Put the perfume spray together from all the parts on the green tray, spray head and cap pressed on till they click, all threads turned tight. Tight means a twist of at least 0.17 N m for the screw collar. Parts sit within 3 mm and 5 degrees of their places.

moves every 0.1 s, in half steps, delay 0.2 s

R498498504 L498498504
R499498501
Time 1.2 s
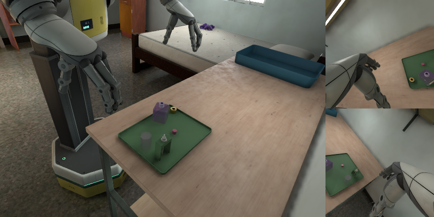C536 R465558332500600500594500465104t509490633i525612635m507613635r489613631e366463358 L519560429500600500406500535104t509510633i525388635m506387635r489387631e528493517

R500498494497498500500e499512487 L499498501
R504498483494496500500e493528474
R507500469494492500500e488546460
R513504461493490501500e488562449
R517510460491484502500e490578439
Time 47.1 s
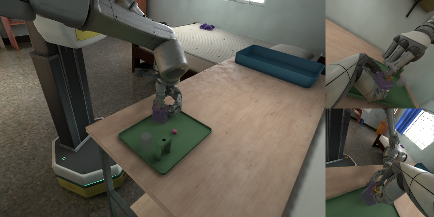C536 R505602392500600501511499599011t515531634i517570635m507547580r489544571e437510334 L507611394457537418412500547047t513483634i525420636m507421635r490422631e509594534

R501498501499566499500t502525491i504476491m500500497r500500497 Lt497465491
R500496503499548499500t502524491m500500497r500500497e516430529 Lt497465491r499505499
R501496501499532499500t502524491m500500497r500500497e506462516 Lt497465491
R499498501501524499500t502524491m500500497r500501497 Lt497465491
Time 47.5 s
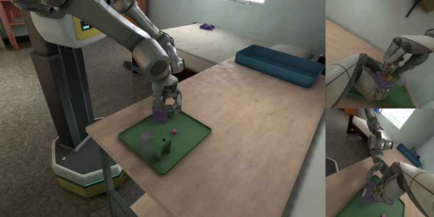C536 R506602391501600500554499584009t516533634i516569635m507547575r489544567e434498335 L507611394457537418412500547047t513483634i525420636m507420635r490422631e509594534

R496498504501522499500t502524492m500500497r500501497 Lt497465491r500506499
R496498504500522500500t502524491m500500497r500501497 Lt497465491
R499498501500524500500t502524491m500500497r500501497 Lt497465491
R500498503499524499500t502524491m500501497 Lt497465491
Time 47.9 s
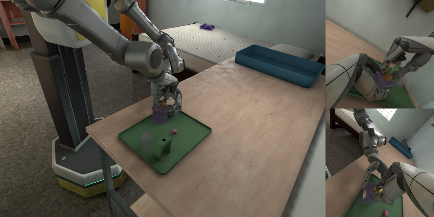C536 R505602392501600500568499574009t516533634i516569635m507547572r489545563e431497335 L507611394457537418412500547047t513483634i525420636m507420635r489422631e509594534

R500498503499524499500t501524491r500501499 Lt497465491
R499498501500534500500t501524491 Lt497465491
R499500501500562500500t501524491m500501499 Lt497465491
R499498501499588499500t501524491 Lt497465491
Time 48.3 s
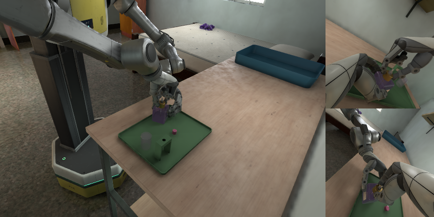C536 R505602392501600500579500561009t516533634i516569635m507548568r489546561e424509329 L507611394457537418412500547047t513483634i525420636m507420635r489422631e509594534

R500498500500600497500t501524491e513574499 Lt497465491
R501498501500596497500t501524491 Lt497465491
R500498503499584499500t501525491 Lt497465491
R500498503497574500500t502526491i504478492 Lt497465491
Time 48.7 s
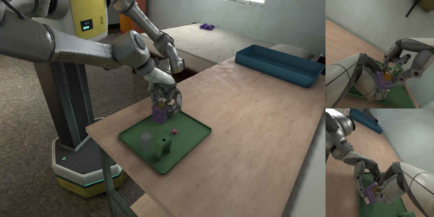C536 R505602392501600500600499504010t515532634i517568635m507549567r489546561e422524327 L507611394456538418412500547047t513483634i525420636m507420635r489422632e509594534

R498500504499570501500t502526491e571524527 Lt497465491
R497500506499558501500t502526491 Lt497465491
R498500507499532501500t501526491 Lt497465491
Rt502526491 L496500498500498500500t497465491
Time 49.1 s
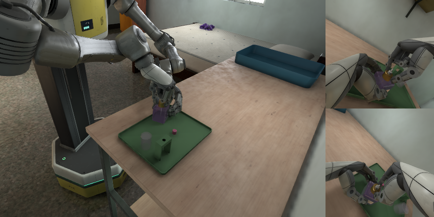C536 R506602391501600500588499453009t516532634i518566634m507549567r489546561e432531330 L507611394456538418412500547047t513483634i525420635m507420635r489422632e509594534

Rt502526491 Lt497465491
R500500506499500501500t502525491 Lt497465491
Rt502525491 Lt497465491
Rt502525491 Lt497465491
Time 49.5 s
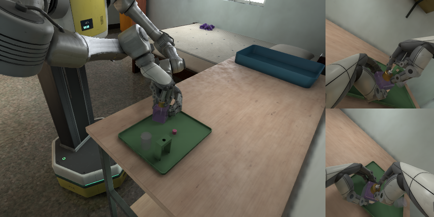C536 R505602391501600499584498446009t516533634i518566634m507549567r489546561e436532332 L507611394457537418411500547047t513483634i525420635m507420635r489422632e509594534

R499498501500500500500t502525491 Lt497465491
Rt502525491 Lt497465491
Rt502525491 Lt497465491
Rt502525491 Lt497465491
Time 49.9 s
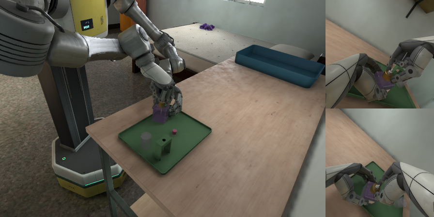C536 R505602391501600499584498446008t516533634i518566634m507549567r489546561e436532332 L507611394457537418411500547047t513483634i525420635m507420635r489422632e509594534

Rt502525491 Lt497465491
R499498501500500500500t502525491 Lt497465491
Rt502525491 Lt497465491
Rt502525491 Lt497465491
Rt502525491 Lt497465491
R500498506t502523492i502482493 Lt497465491
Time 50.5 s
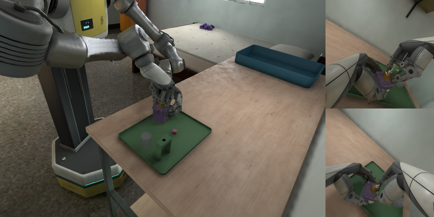C536 R505602390502600499584498445008t516533634i518566634m507549567r489546561e435532332 L507611394457537418411500546047t513483634i525420635m507420635r489422632e509594534

R501498507499502501500t501510497i501492497 Lt497465491
R501500510500506503500t500499500i501500500 Lt497465491
R501500510500510503500i501501500 Lt497465491
R501500507501510501500 Lt497465491
R500498506501506501500t500500499i500500499 Lt497465491
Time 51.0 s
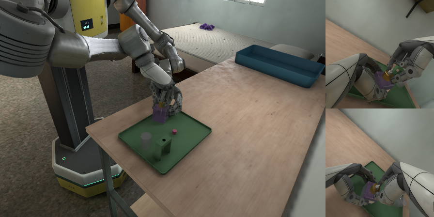C536 R505602391502600498583498444009t516532634i517566634m507549567r489546561e437533332 L507611394457537418411500546047t513483634i525420635m507420635r489422632e508594534

R498494504t500499500i500501500 Lt497465491
R498486504499500501500t500496500i500504500m500499502r500499502 L497498500t497465491
R498476504t499496500i499506500m500499506r500498505 Lt497465491
R500464503i499506500m500499506r500499506 Lt497465491
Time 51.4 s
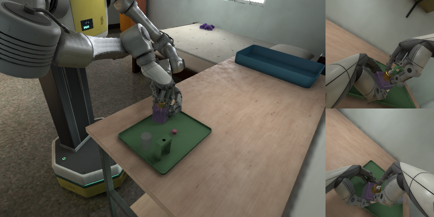C536 R505601391501600499579499439014t515529634i518570635m507549567r489546561e438533333 L507611394457537418411500546047t513483634i525420635m507420635r489422631e508595534

R499454501t500499500i499503500m500500507r500499506 Lt497465491
R507460490500492500500i499501501m500500506r500499506 Lt497465491
R521478473501484501500m500500506 Lt497465491
R533504453501476501500 Lt497465491
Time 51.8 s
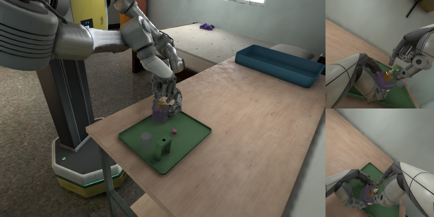C536 R506595391501600499579499439020t514525634i517576635m507548574r489545567e438529333 L507611394457538418411500546047t513483634i525420635m507420635r489422631e508595534

R538526444500470500500i500499500e457494483 Lt497465491
R536546445501466499500 Lt497465491
R535556449501464499500 Lt497465491
R527560459501464499500 Lt497465491
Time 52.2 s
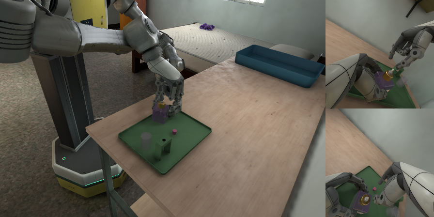C536 R512595383500600499588500452020t514526634i516576636m507547580r489543571e431526330 L507611394457538418411500546047t513483634i525420635m507420635r489422631e508595534

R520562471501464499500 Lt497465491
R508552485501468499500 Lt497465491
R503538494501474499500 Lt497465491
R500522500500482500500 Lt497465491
